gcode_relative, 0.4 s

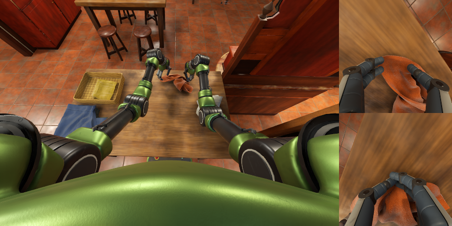R 713 -147 818, 1 1 -100, -79 -61 -1, 0, tips 0 -5 144, 12 -3 143, -12 6 146. L 736 40 828, -1 2 -100, 65 -76 -2, 50, tips 0 34 145, 12 -33 147, -12 -32 146. Base. Head 0 66. Camera 95 0 1537, 41 0 -91, 0 -100 0

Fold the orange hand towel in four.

T2 G91 G1 X-0.5 Y0.4 Z-6.8 A0.0 B0.0 C0.0 S50.1
